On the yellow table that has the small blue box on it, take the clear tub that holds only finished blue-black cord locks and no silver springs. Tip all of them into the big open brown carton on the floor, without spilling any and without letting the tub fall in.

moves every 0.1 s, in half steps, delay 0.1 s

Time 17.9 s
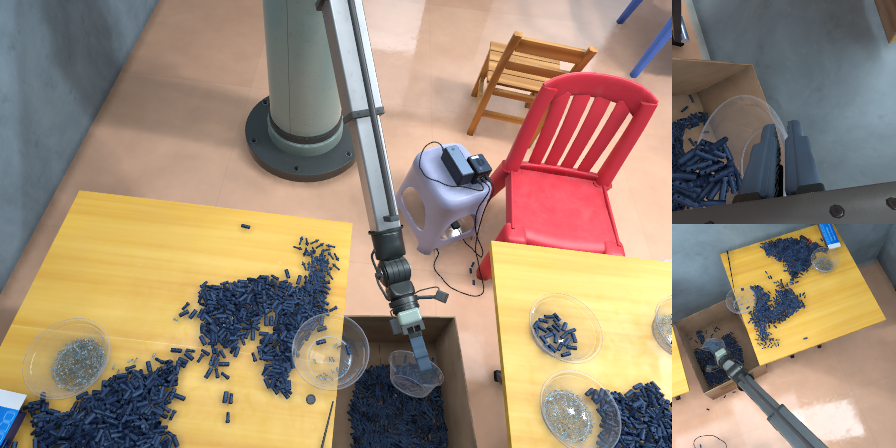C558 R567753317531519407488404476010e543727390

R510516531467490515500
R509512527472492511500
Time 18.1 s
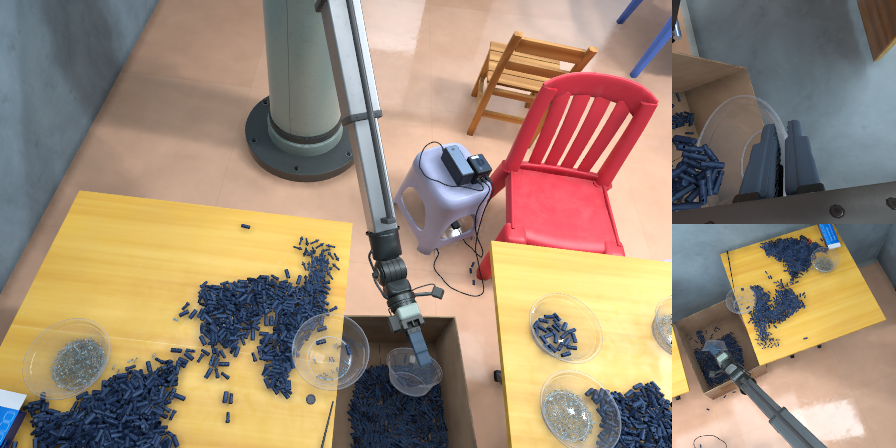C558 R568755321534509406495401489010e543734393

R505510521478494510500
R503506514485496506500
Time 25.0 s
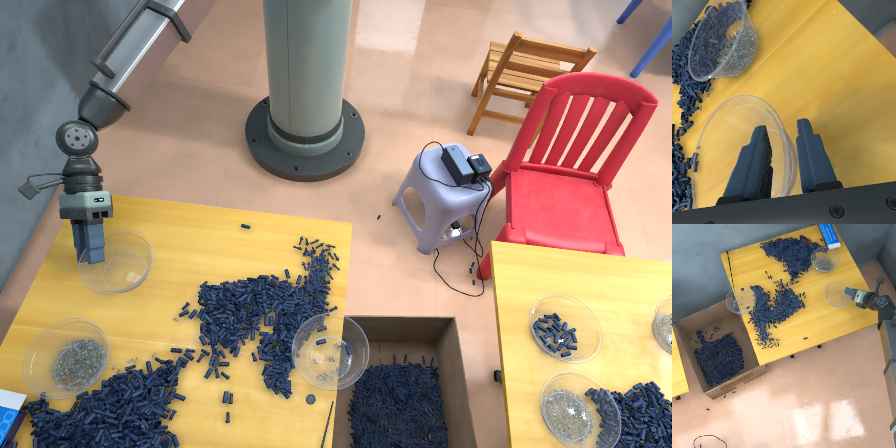C558 R396699349508563423418549531027e403655414

hold
R500494508
R497482521
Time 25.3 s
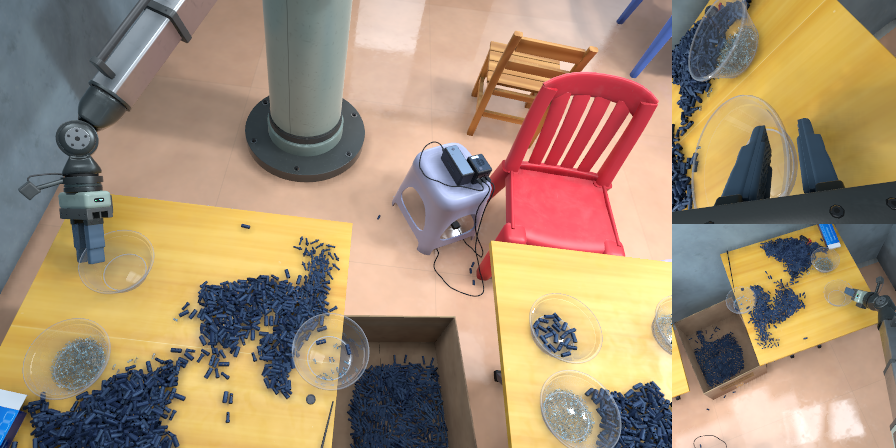C558 R396698350508563423418549531027e403654414

R495468536500500500505
R494456549
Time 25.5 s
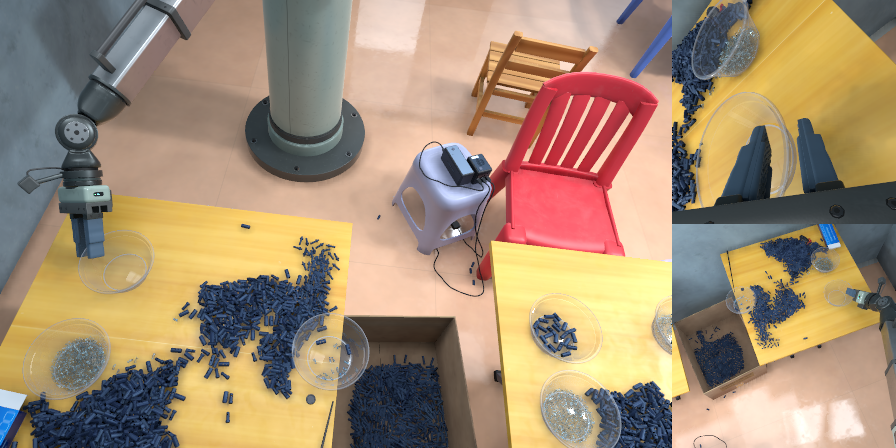C558 R395696353508563423418549531027e403651418

R494444557500500500520
R493434562
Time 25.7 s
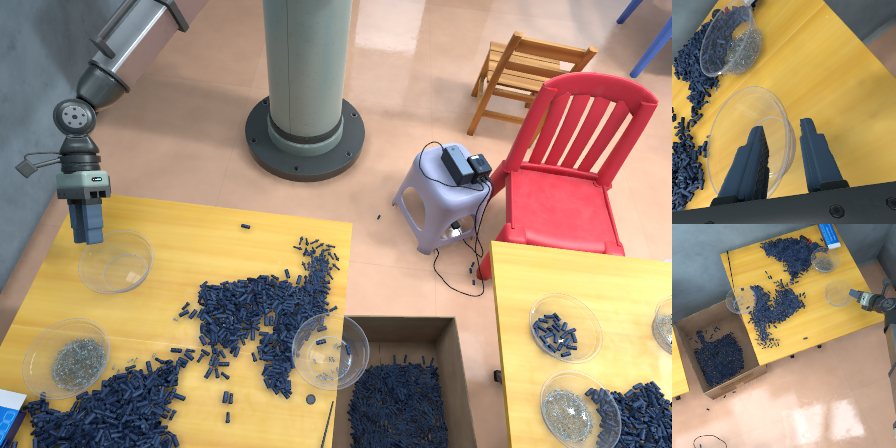C558 R394688361508563423418549531044e403646424

R492434558500500500522
R494438549
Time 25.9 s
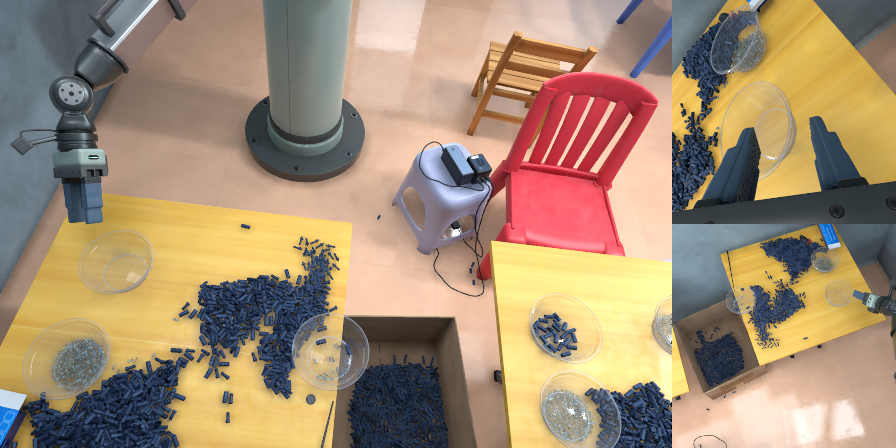C558 R394681367508563423418549531060e403639430

R494450541500500500515
R496460532
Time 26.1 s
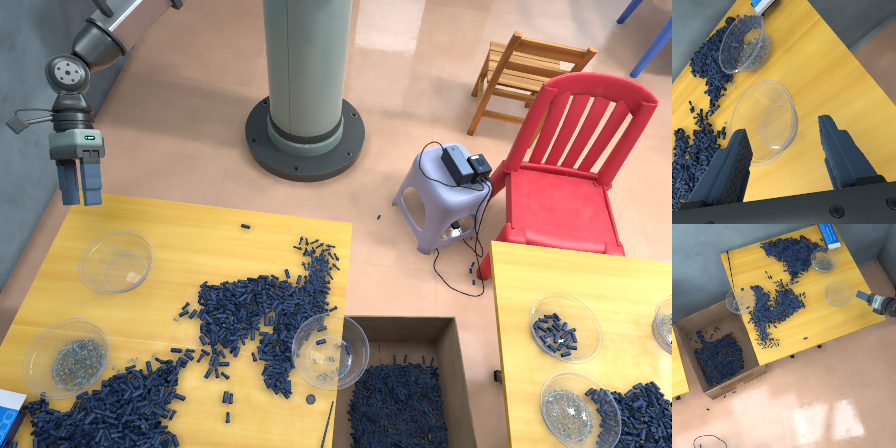C558 R393676372508563423418549531070e402634435

R499474519
hold
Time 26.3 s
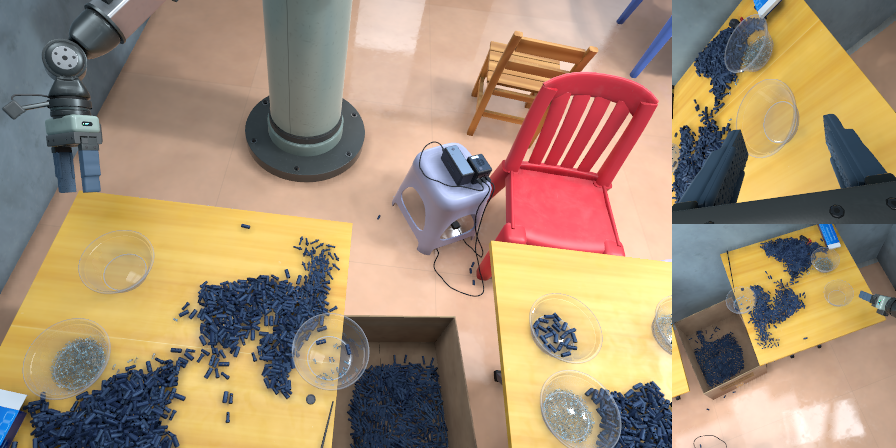C558 R393673373508563423418548531070e402631437

hold
hold
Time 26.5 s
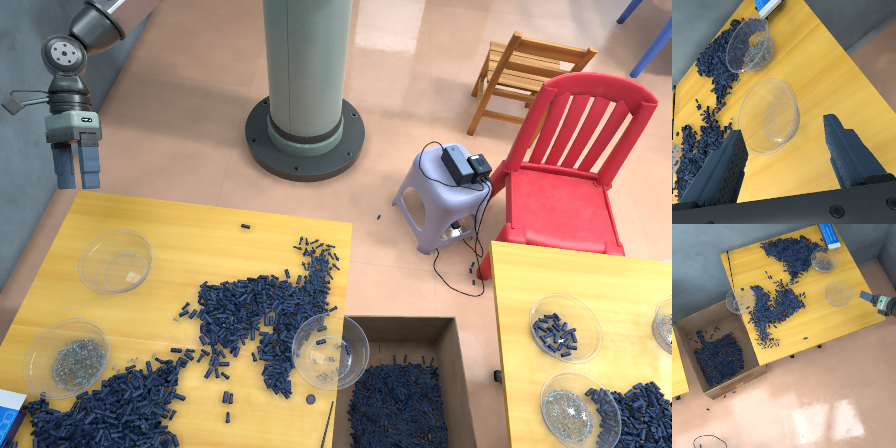C558 R393673373508563423418549531070e402631437

R500500500
hold
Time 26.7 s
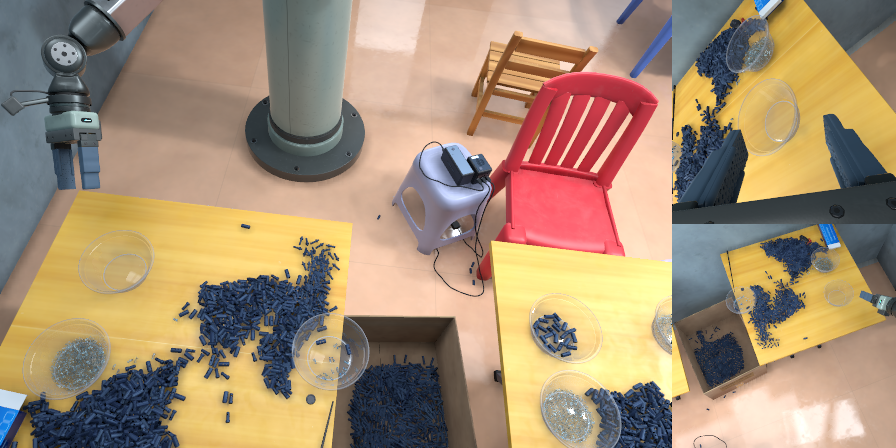C558 R393673373508563423418549531070e402631437

hold
hold
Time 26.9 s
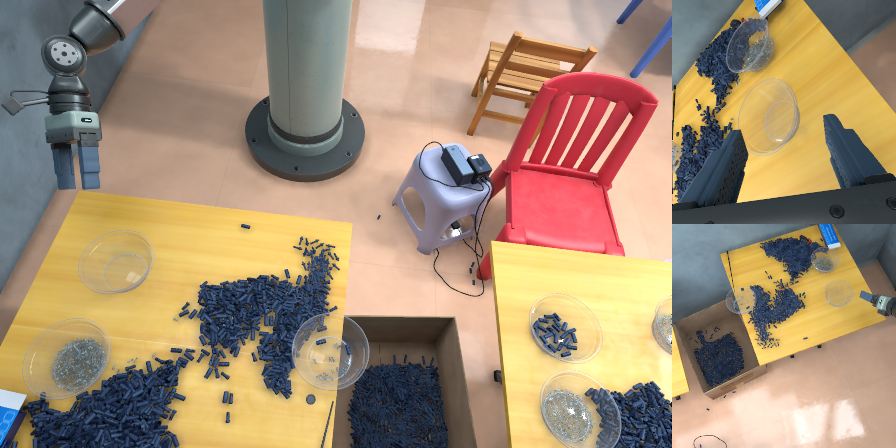C558 R393673373508563423418549531070e402631437

hold
hold
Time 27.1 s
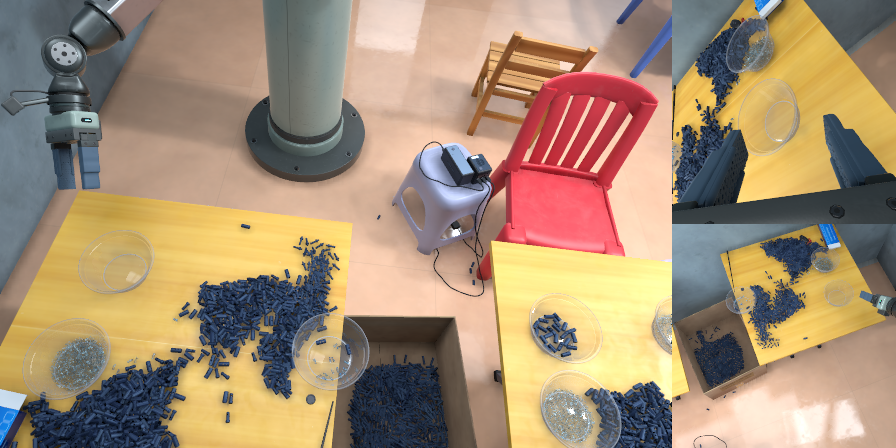C558 R393673373508563423418549531070e402631437

done
